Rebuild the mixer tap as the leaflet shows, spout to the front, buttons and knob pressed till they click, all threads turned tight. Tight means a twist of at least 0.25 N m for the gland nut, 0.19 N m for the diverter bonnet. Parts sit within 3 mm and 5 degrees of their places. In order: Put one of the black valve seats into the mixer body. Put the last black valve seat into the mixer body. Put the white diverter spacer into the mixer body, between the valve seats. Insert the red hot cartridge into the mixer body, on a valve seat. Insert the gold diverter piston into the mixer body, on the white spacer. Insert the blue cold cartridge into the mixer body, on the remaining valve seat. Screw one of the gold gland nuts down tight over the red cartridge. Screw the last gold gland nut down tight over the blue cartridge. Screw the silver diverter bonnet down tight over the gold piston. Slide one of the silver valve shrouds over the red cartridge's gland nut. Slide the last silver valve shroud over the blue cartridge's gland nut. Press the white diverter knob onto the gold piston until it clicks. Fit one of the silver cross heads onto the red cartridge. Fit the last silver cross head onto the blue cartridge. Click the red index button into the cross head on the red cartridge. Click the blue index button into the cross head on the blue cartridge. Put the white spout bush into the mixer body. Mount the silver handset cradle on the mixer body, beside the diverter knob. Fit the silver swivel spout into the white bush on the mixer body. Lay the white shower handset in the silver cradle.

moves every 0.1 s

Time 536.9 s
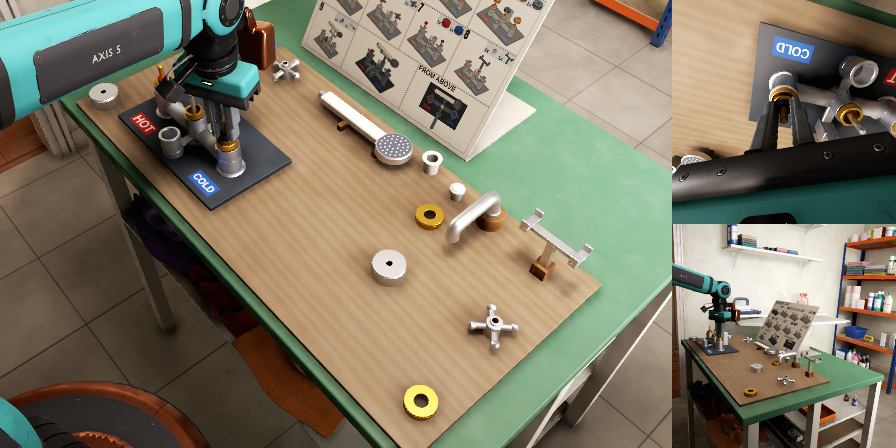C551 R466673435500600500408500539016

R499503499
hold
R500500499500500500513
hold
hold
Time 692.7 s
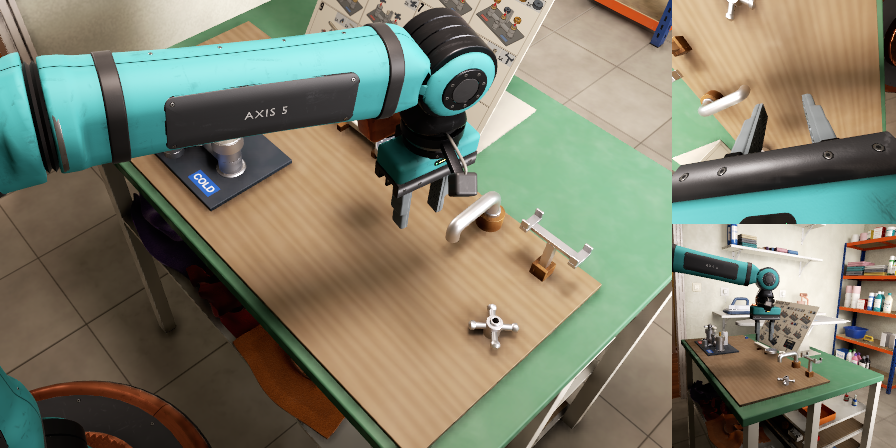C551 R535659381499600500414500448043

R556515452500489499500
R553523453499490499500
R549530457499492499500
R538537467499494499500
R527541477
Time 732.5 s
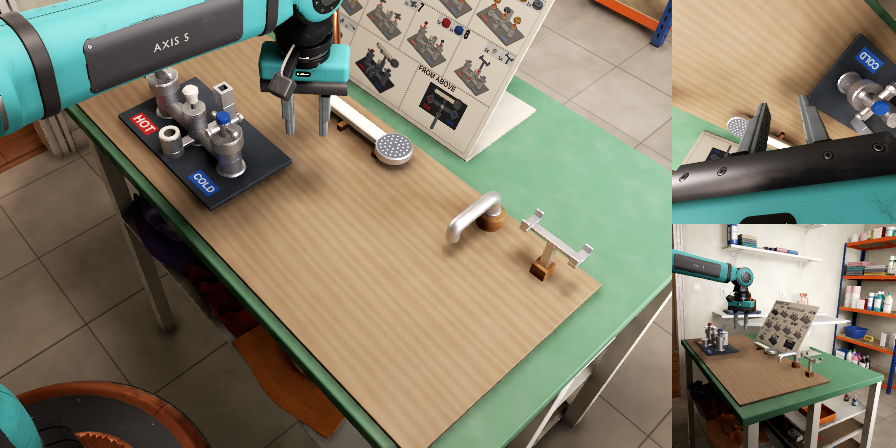C551 R500657419500600501400499504035

R569500471499480499500
R569500470499480499496
R569500471499479499500
R569500471500479499500
R569500471500479500500
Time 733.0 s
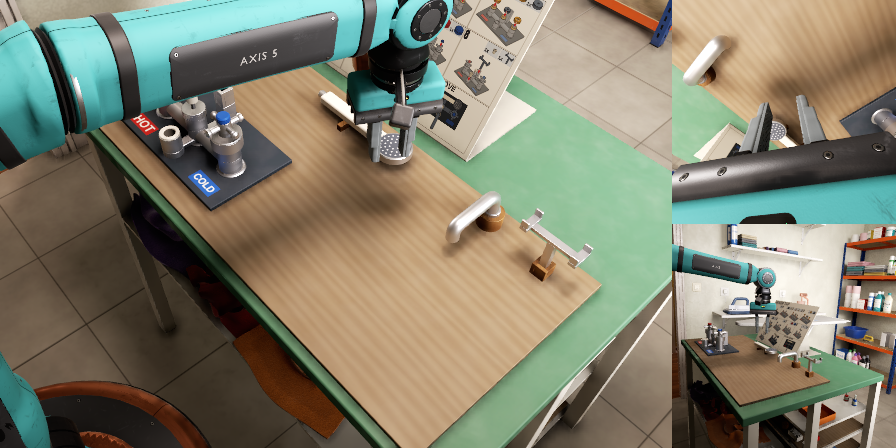C551 R528657407500600501403500475031

R569500471500480500500
R569500471499480499500
R569500471499480499497
R569500471499480499500
R568500472500480499500
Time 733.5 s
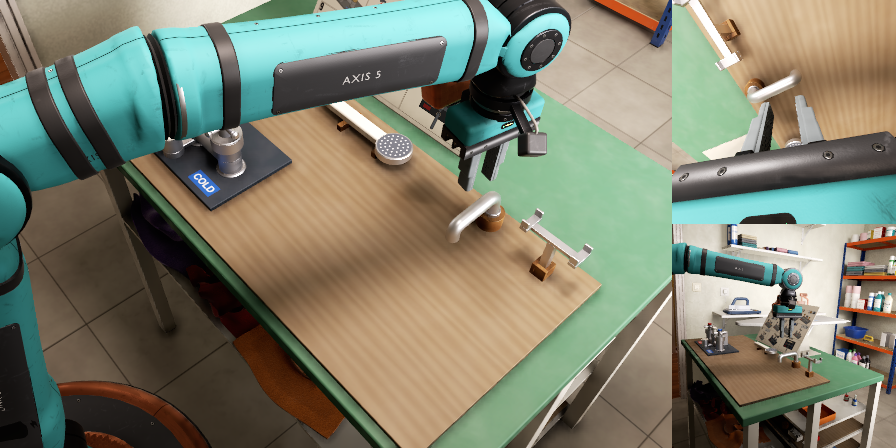C551 R556657395499600500414500449028

R567501472500483499500
R564503473500486499500
R555509477499491500500
R543516482499495500500
R525520490
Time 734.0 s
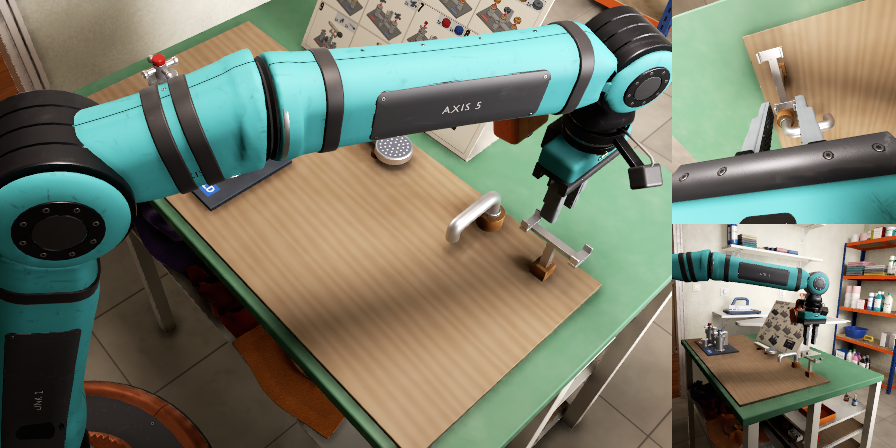C551 R579661385499600500423499436028

R512519495500499499500
R502512499
R499506500
hold
hold
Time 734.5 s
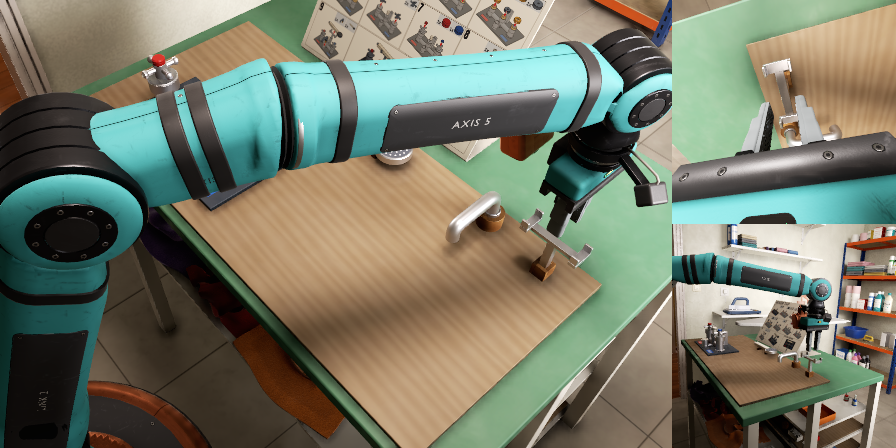C551 R581666384500600500424500435028

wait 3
R498498501
hold
hold
R498508501
R497518501
R497528501
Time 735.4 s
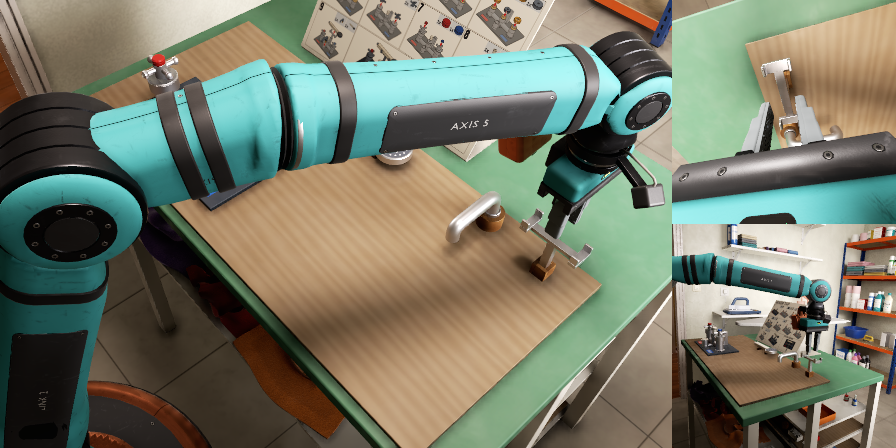C551 R581668385500600500424500435028

R498531501
R498527500
R499520500
hold
R499503500
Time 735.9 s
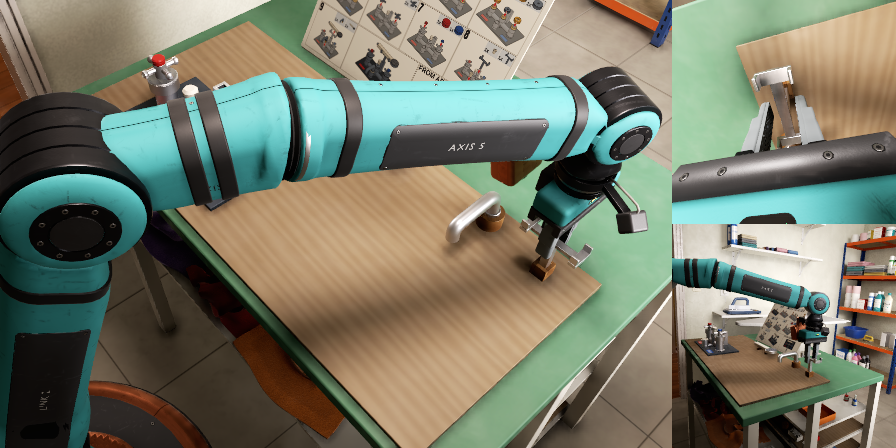C551 R580678385500600500424500435028

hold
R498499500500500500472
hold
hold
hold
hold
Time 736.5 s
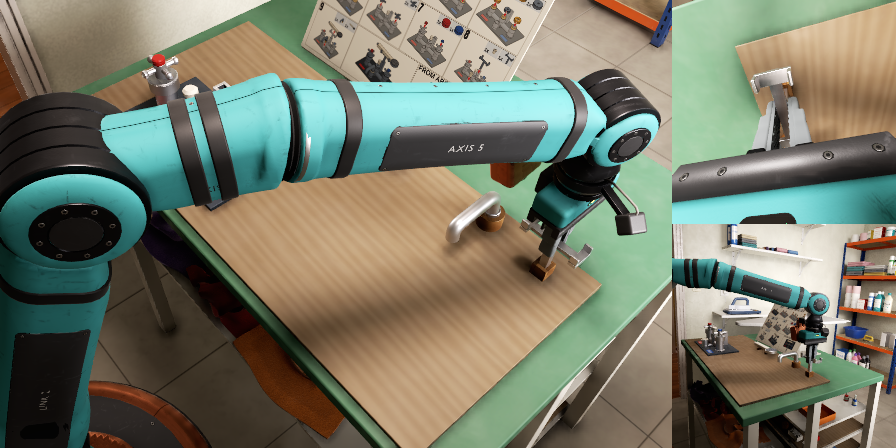C551 R580678385500600501424500435012

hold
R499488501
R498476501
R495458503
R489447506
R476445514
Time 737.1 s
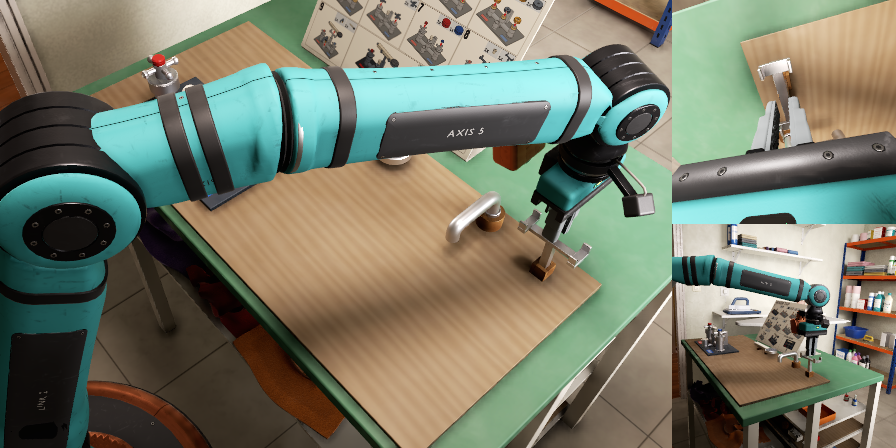C551 R579669386500600501424500435007

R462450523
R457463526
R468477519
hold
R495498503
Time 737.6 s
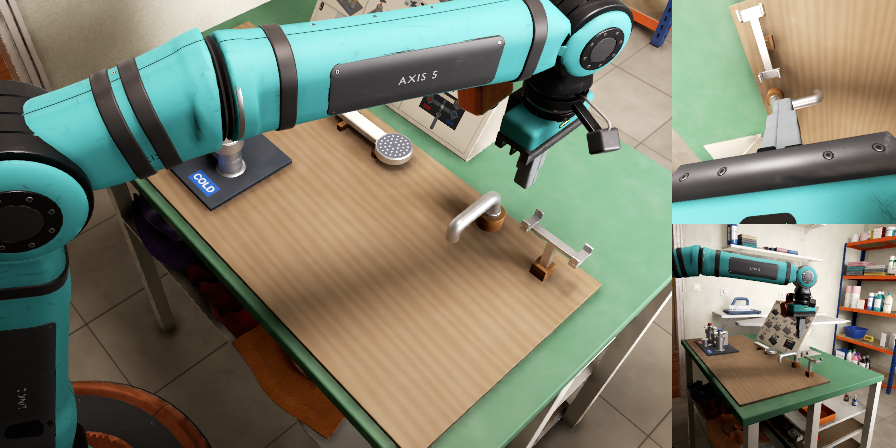C551 R567655393500600500424500435000

hold
hold
hold
R507499495500500500510
R516499489500500500524
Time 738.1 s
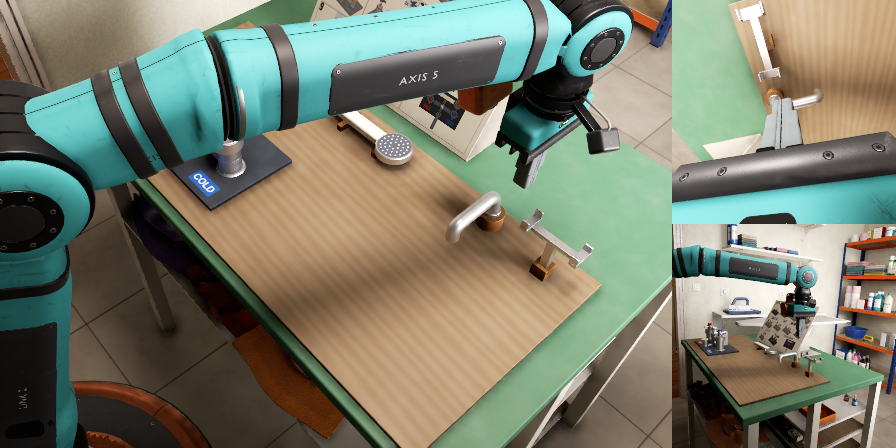C551 R568655393500600500424500435010

R528503482
R534508478500500500507
R531517479
R523524484499500499500
R512525491
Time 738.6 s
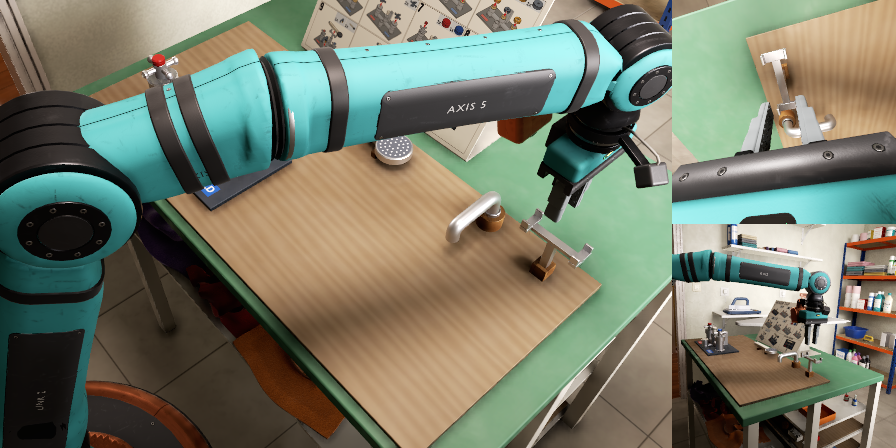C551 R580661385499600500424500435028

R504521496
R500513499
R499506500
hold
hold
hold
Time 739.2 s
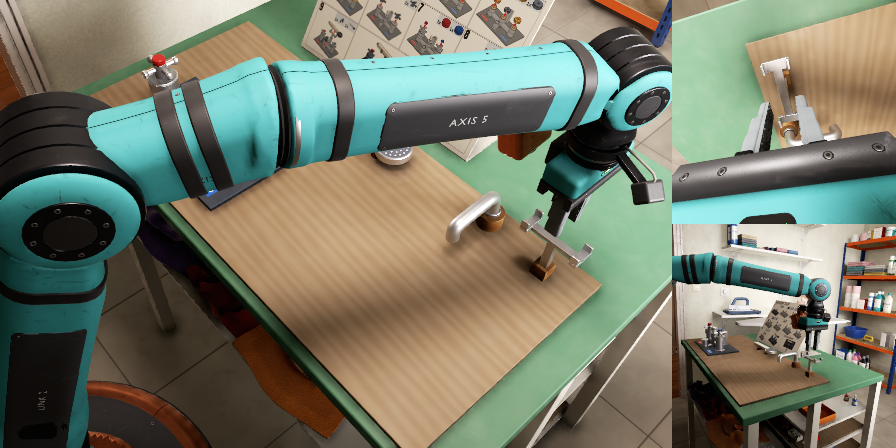C551 R580665385500600500424500435028

R499508501500499500500
R499518501
R499528500
R499531500501499500500
R499526500
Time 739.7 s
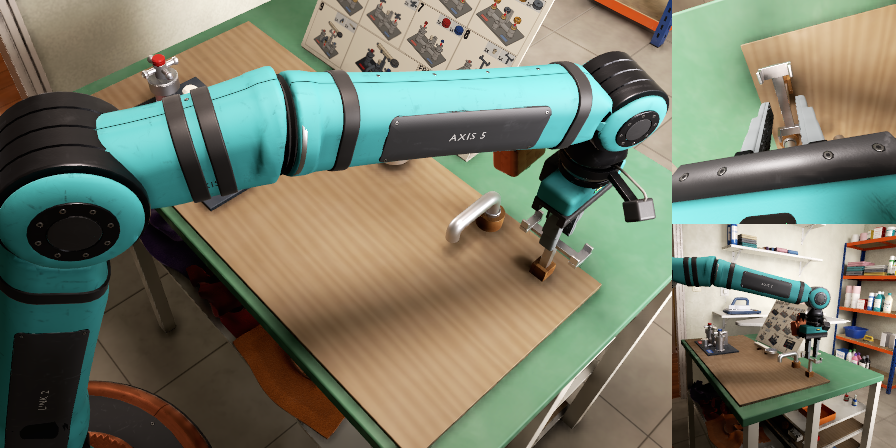C551 R581674385500600500424500435028

R499519500
R499510500
hold
hold
hold
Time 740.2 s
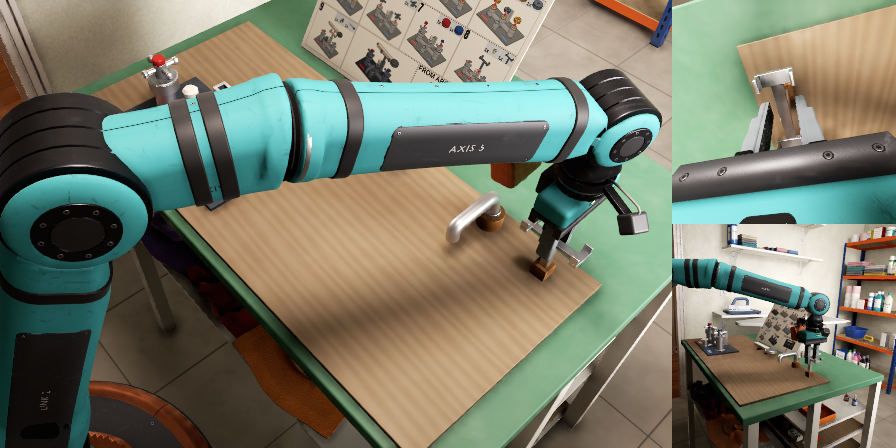C551 R581678385500600501425500434028

R499499500500500500472
hold
hold
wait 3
R499488501
R498476501
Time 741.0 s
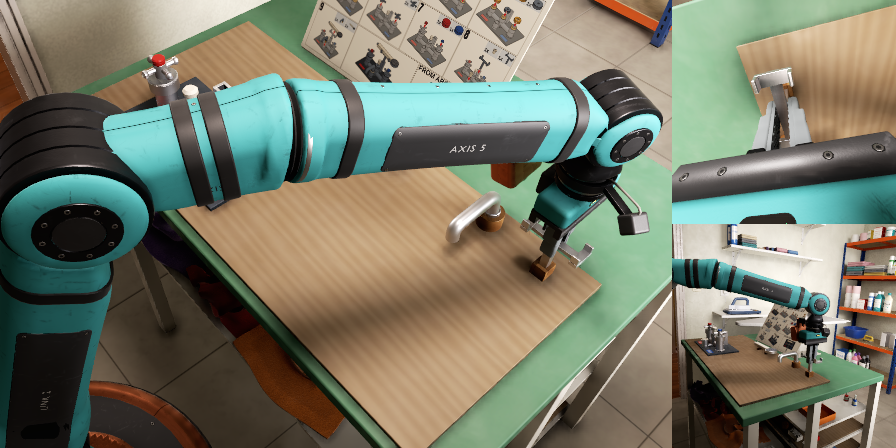C551 R581678385499600500425500434012

R494458503
R488447507500500499500
R475445515
R462449523
R450459530
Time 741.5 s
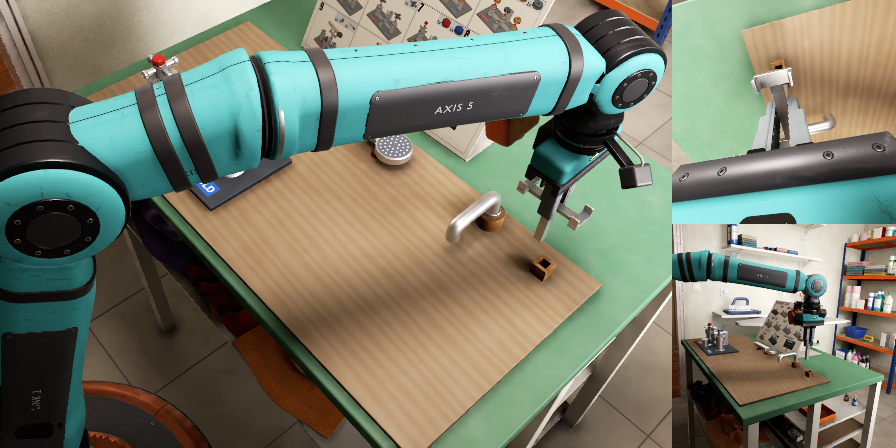C551 R575660389500600500425500434012

R443467535
R439476537
R437483538
R436487539
R435490539
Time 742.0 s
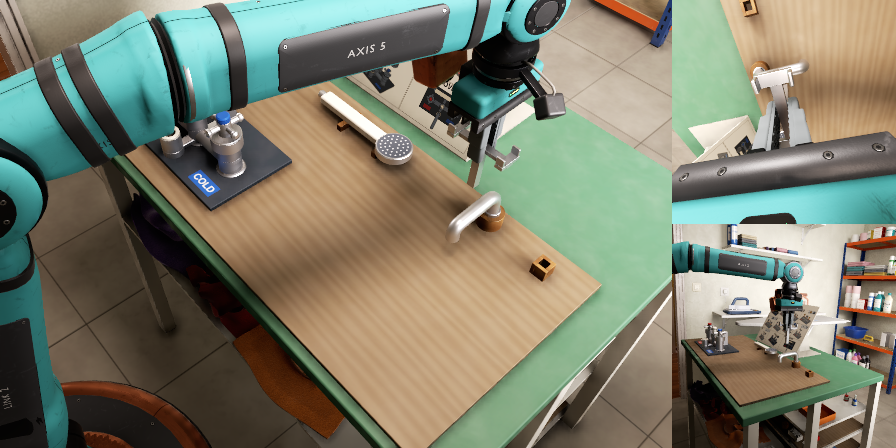C551 R551650404501600500425500434012

R436493540
R435495539
R435497539
R435498539
R435498540
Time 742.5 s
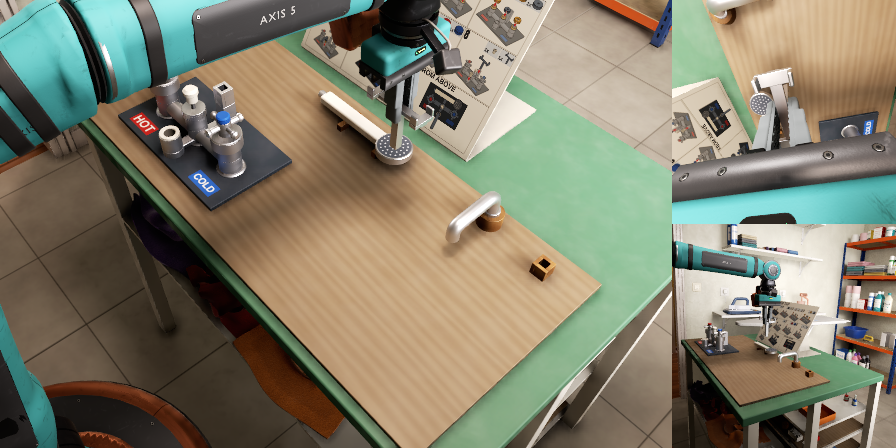C551 R526649420501600500425500434012

R436498540
R436499539
R436499539
R435499539
R435499539
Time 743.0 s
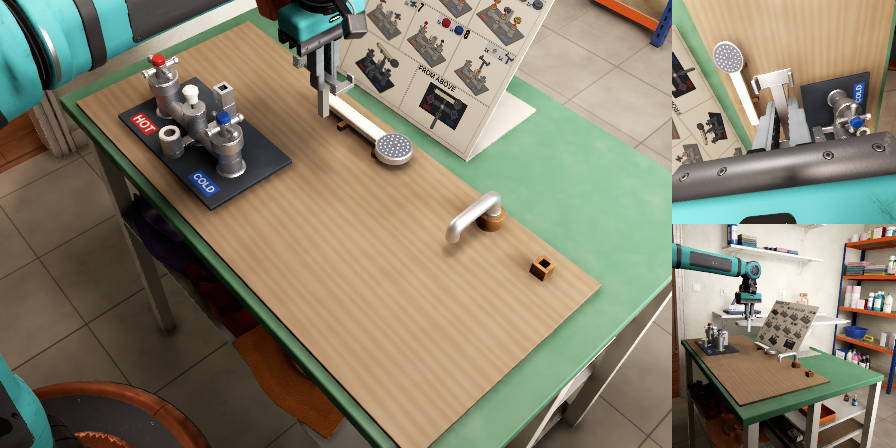C551 R500649437501600500425500434012

R436499539
R436499539
R436500539
R438501538
R444505534
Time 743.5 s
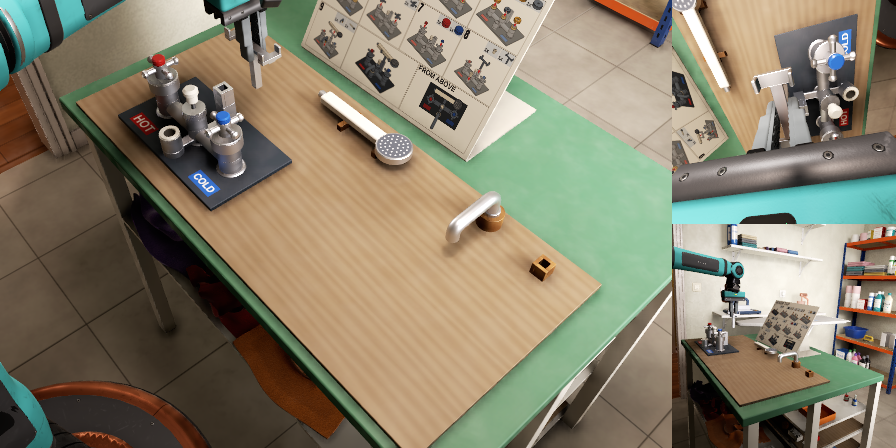C551 R475649453501600500425500434012

R453509528
R468514519
R481516511
R492512504
hold
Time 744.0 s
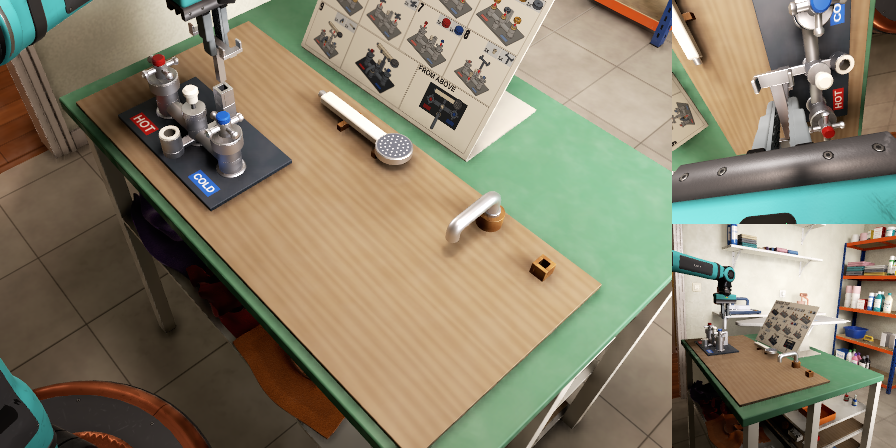C551 R462654461500600500425500434012

hold
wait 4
R501499498
hold
hold
R500498498
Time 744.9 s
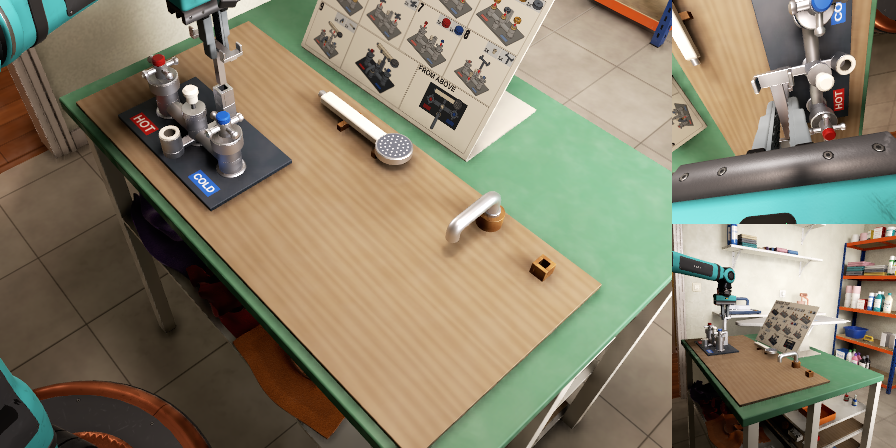C551 R462655461500600500425500434012

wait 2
R500499498
R501501498
R501503498
R500505499
R500505499
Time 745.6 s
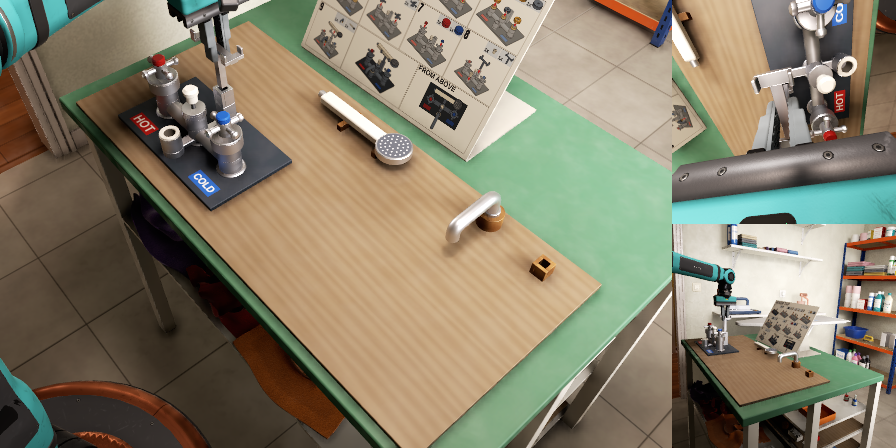C551 R462657461500600500425500434012

R499505499
R500505498
R500505498
R500506498
R500505499
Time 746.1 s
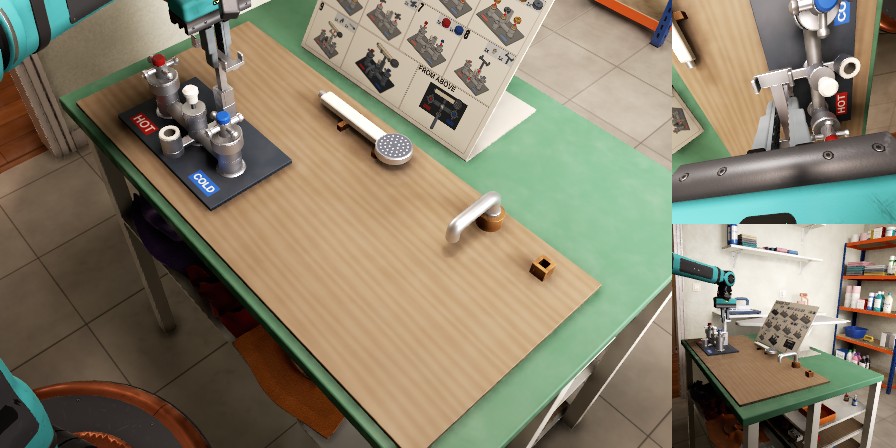C551 R462659461500600500425500434012

R500505499
R500505499
R500505499
R500505499
R500505499
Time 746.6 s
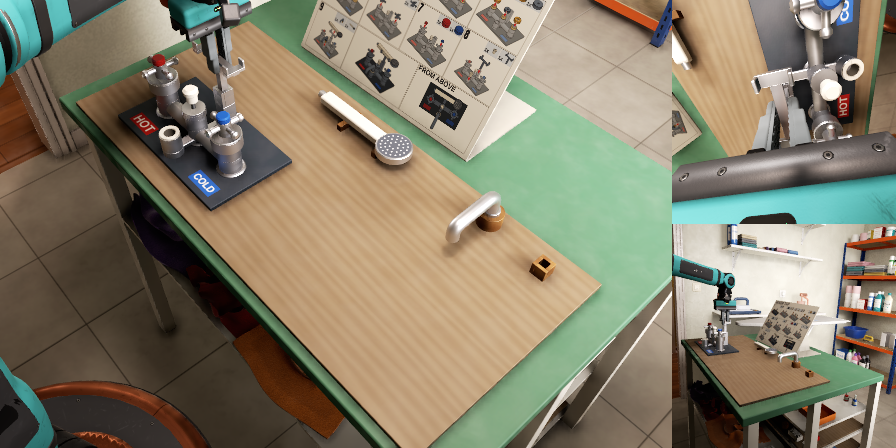C551 R462662461500600500425500434012

R500505498
R500505498
R500504498
R500503499
hold
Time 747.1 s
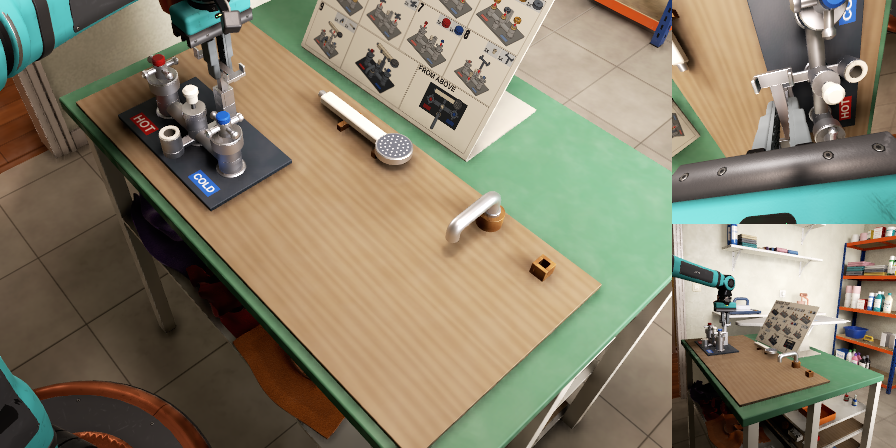C551 R462665461500600500425500434012

R500500499500500500512
hold
hold
hold
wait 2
R499488498
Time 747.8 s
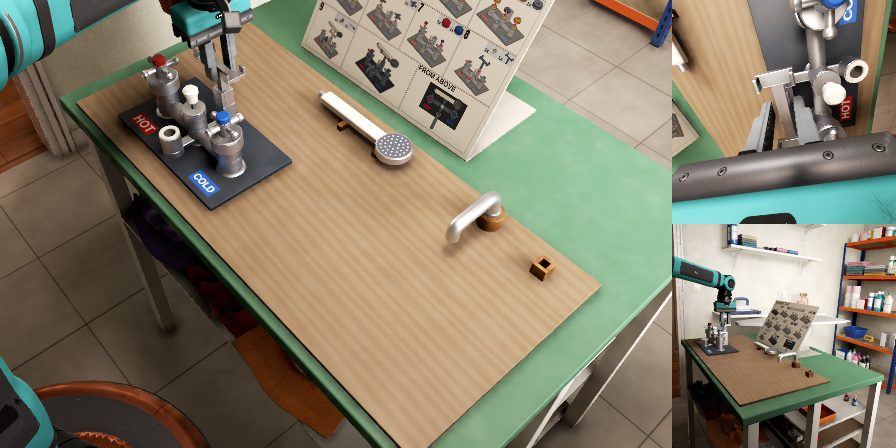C551 R462665461500600500425500434024

R500478498
R503467497
R509464494500501499500
R522468487500504499500
R536477480500507499503
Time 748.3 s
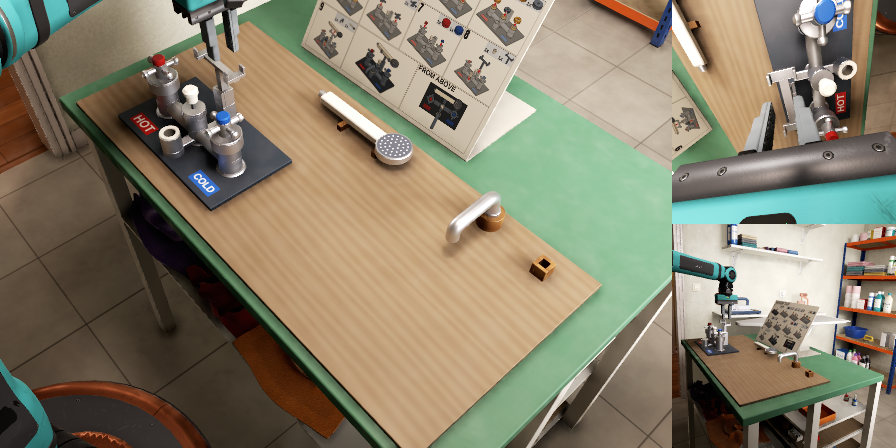C551 R466653459501600500423501436024

R548487474501513499500
R553494472502518498500
R553497471503522497500
R551498472503524497500
R550498473503524497500
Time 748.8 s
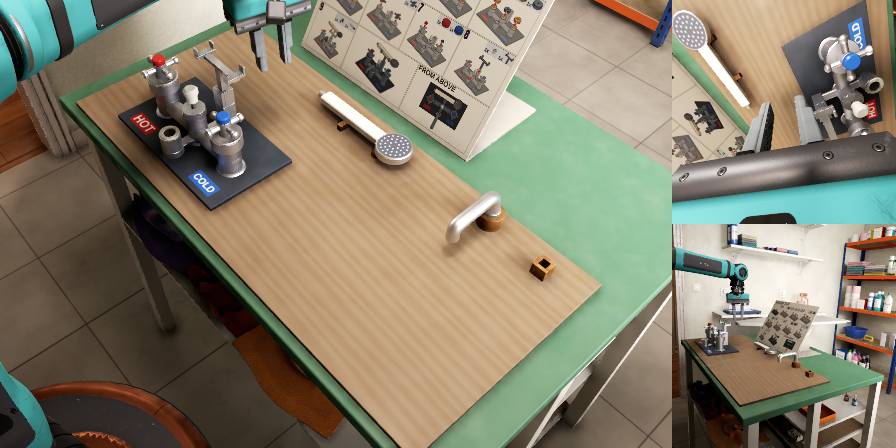C551 R487651448503600503409504458027

R550498473503525498503
R550499473504525498500
R550499473504525498500
R550499474504524497500
R550499474504524498500
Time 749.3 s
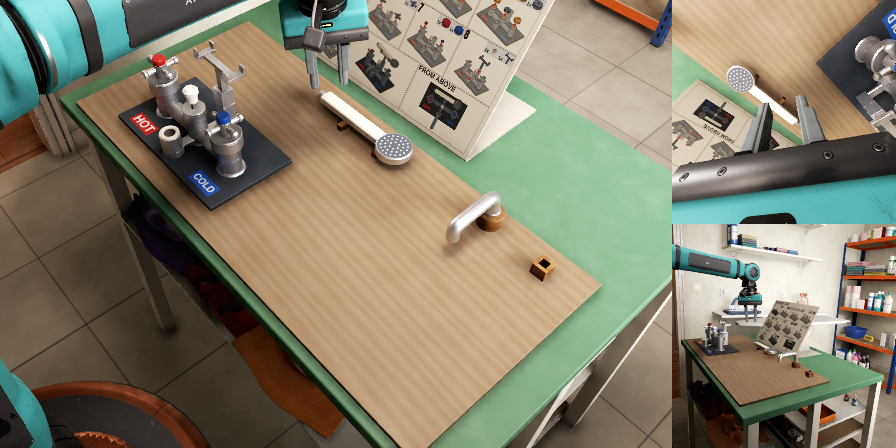C551 R507651437507600506401507492030

R550499474504524498500
R550499474504524498504
R550499474504524498500
R550499474505524498500
R549500474505525499500
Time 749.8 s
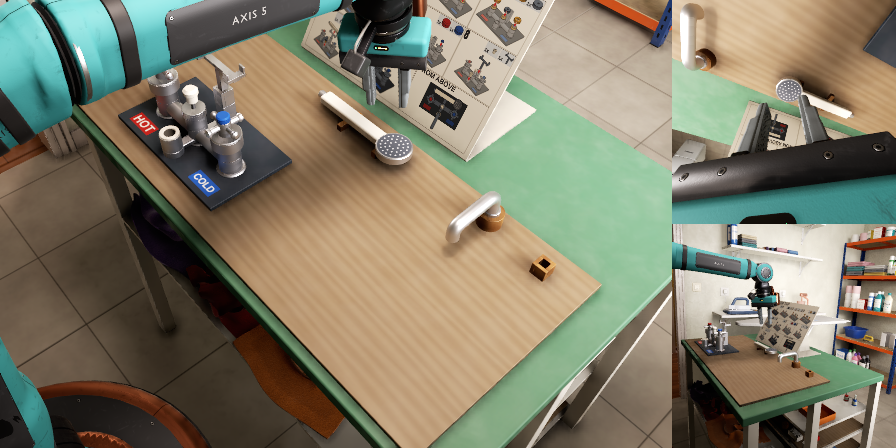C551 R527651427511599510404508526034

R549501474505525499500
R549503475505524499500
R549504475506524499503
R549506474506524500500
R549509474506524500500
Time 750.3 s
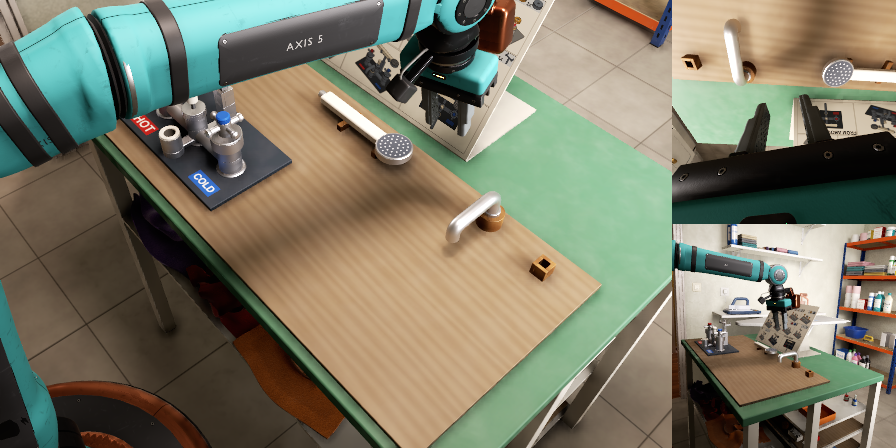C551 R547653416515598513418504558037

R549515474506523500500
R548521475505521500500
R540529479504516500500
R529534485503510500500
R516533491501505499500
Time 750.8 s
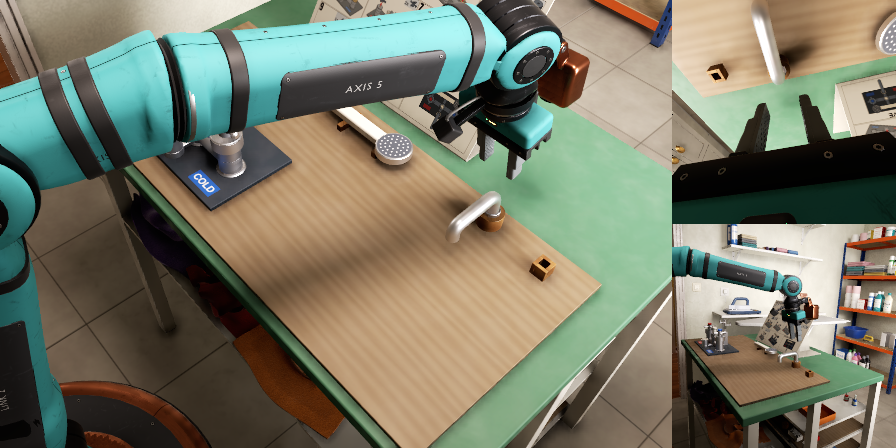C551 R564663408517597516435499576037

R506525496
R501515499
hold
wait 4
R498499500
hold
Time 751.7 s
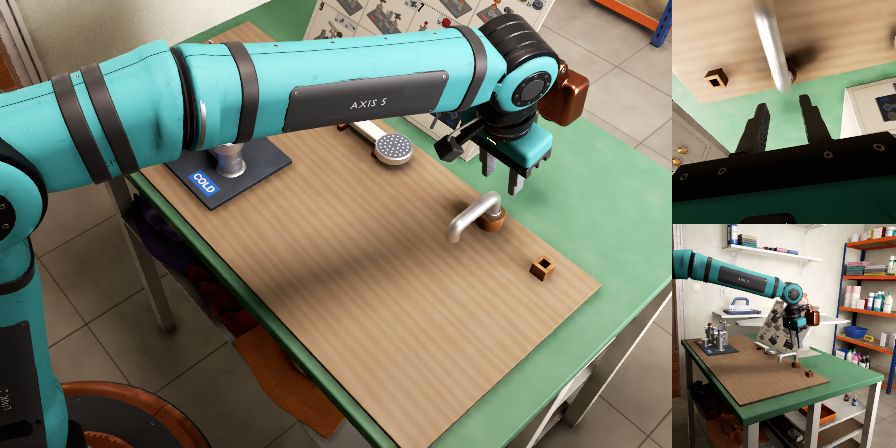C551 R565669407518597515435500576037

R497499501
hold
hold
R499498500
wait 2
R499507500
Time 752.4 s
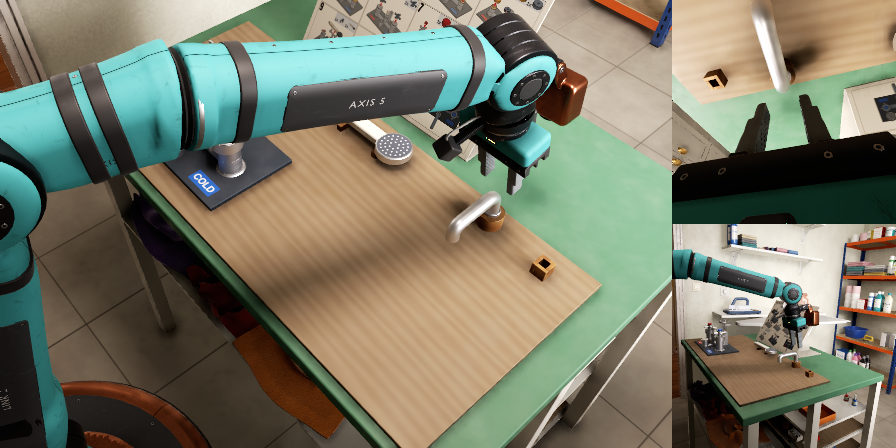C551 R565669407518597515435500576037

R498516500500499500500
R498526500
R499528501
R499524500
R499518500
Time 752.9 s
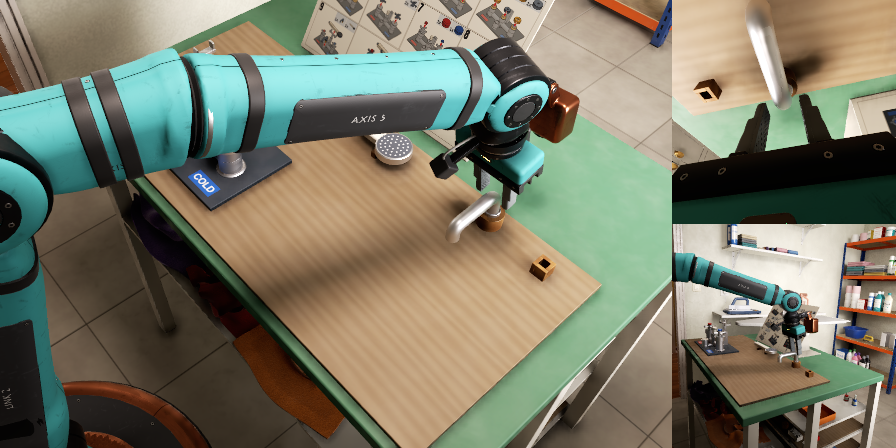C551 R565678407518597515435500576037

hold
hold
R499500500
R499499500500500500473
hold
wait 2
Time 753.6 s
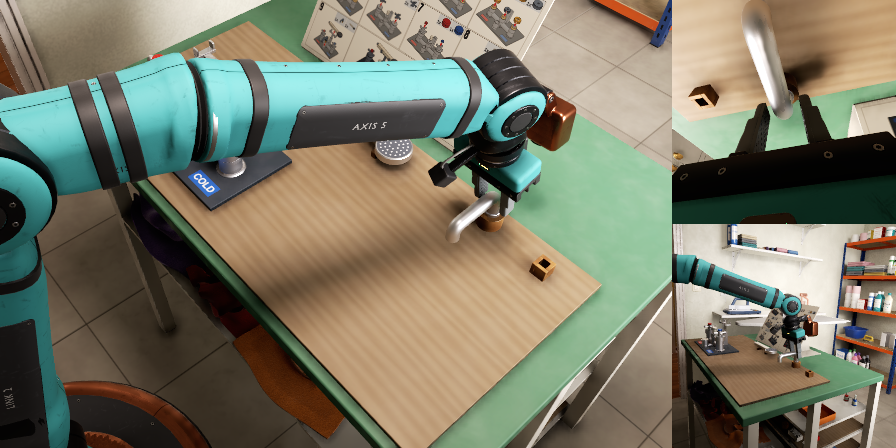C551 R565681407518597515435500576037

hold
hold
hold
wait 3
R499488500
R498475500
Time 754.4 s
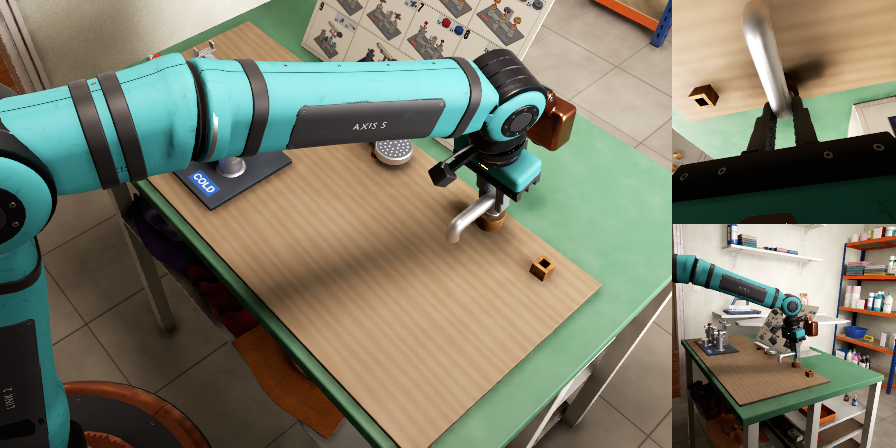C551 R565680407518597515435500576020

R495456501
R488444503
R475439507
R461442510
R447451514
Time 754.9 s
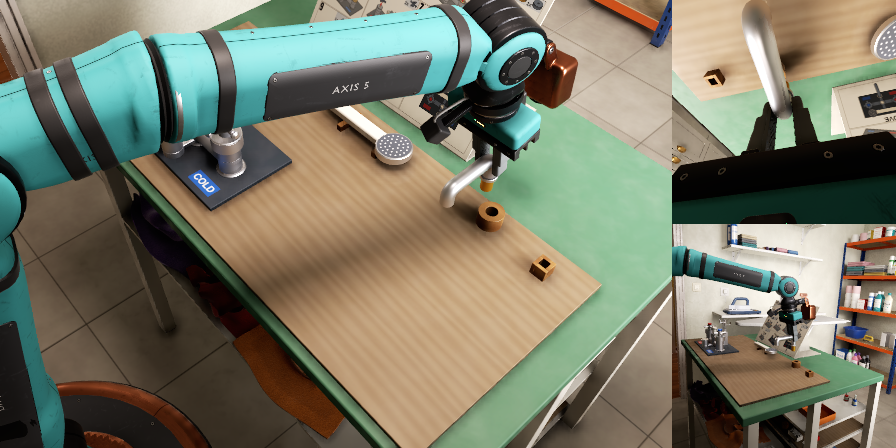C551 R559661409518597515435500576020

R438460516500500501500
R433469518
R430476518499500502500
R429481519
R428485519
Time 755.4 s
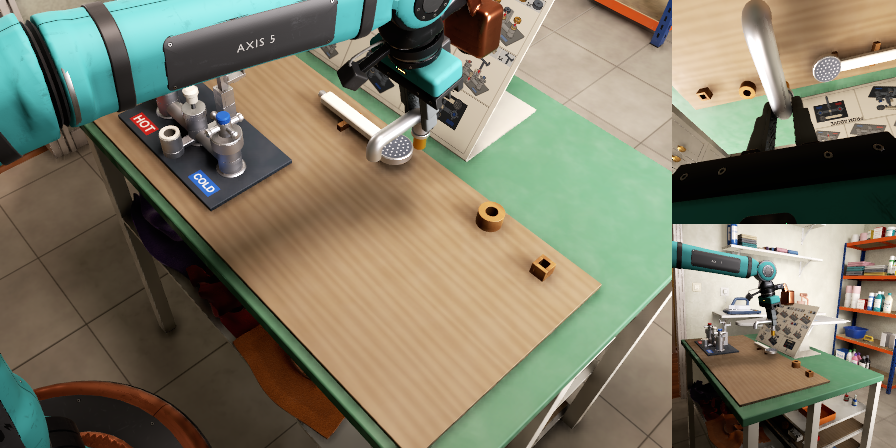C551 R533648417518597515435500576020

R427488519
R427490519499500501500
R426492519
R427494520499500502500
R427496519
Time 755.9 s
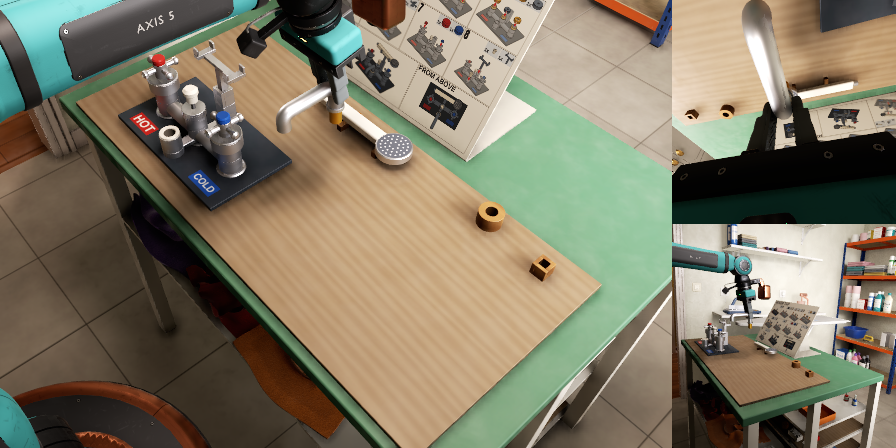C551 R504644425517598513435501576020

R427497519
R426498519500500502500
R426498519
R426499519499500502500
R426500519
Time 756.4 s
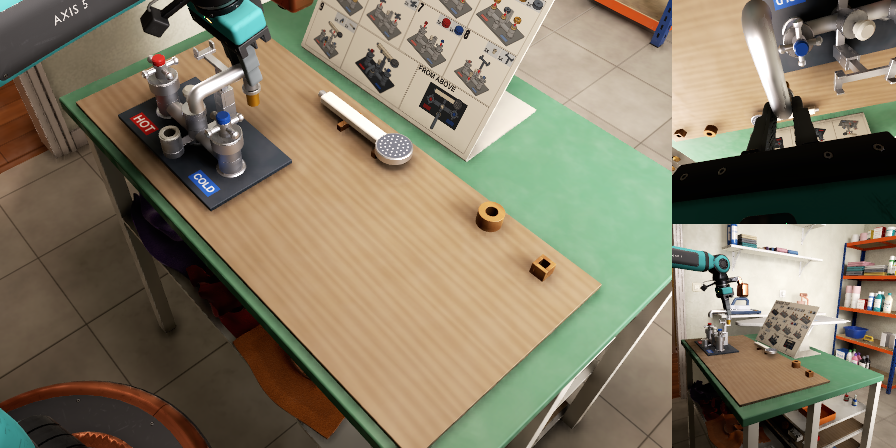C551 R474643434516598513435501576020

R427503520
R428508519500500502500
R435521518
R443533515500500502500
R460543510
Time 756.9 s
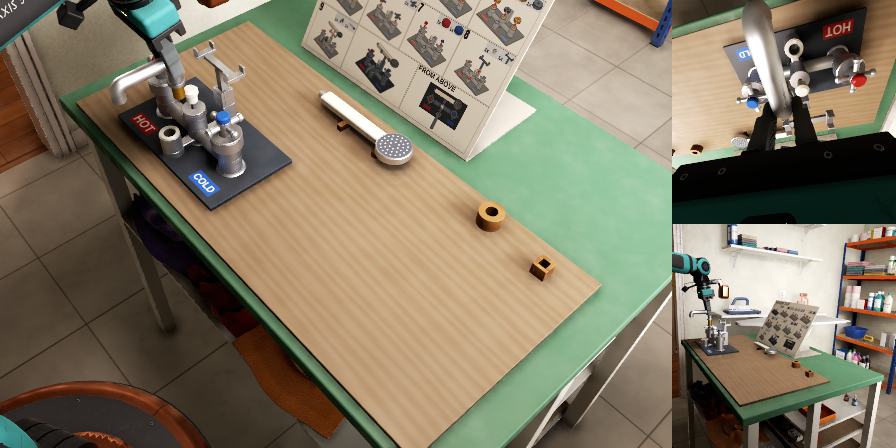C551 R447649442515598512435501576020

R476546505
R489540502
R496530500
R498517499
hold
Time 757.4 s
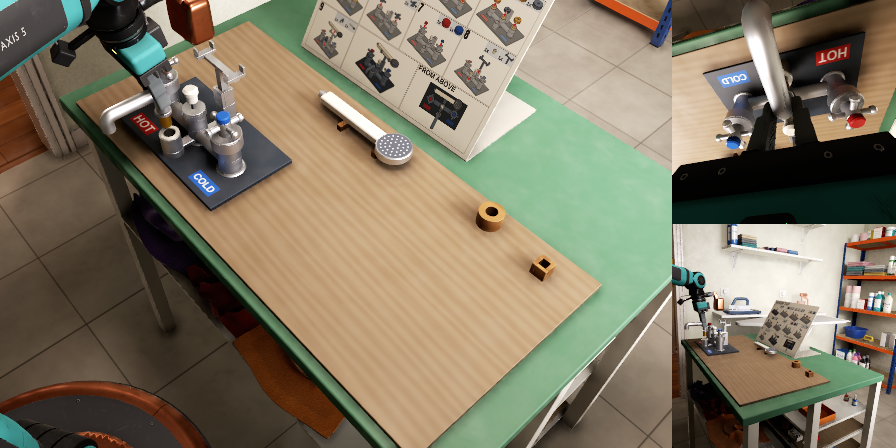C551 R441664443514598512435500576020

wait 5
R500498499
hold
hold
R501500499
R501502499499500500500
R501504499
